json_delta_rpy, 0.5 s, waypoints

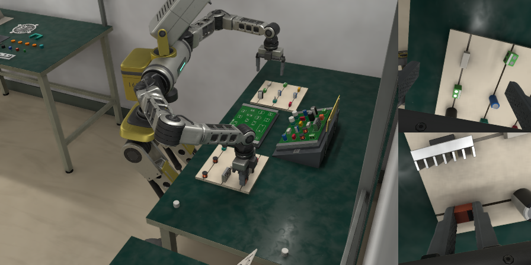R 418 -302 808, 0 0 -100, 21 98 0, 21. L 417 431 876, 0 0 -100, 98 -20 0, 110. Base. Camera 628 -1536 1936, -23 78 -59, 97 25 -5

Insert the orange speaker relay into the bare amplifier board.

{"right": {"position": {"x": 0.0, "y": 0.0, "z": 6.0}, "grip": 0.00}, "left": {"position": {"x": -0.1, "y": 0.0, "z": 0.1}, "grip": 0.64}}
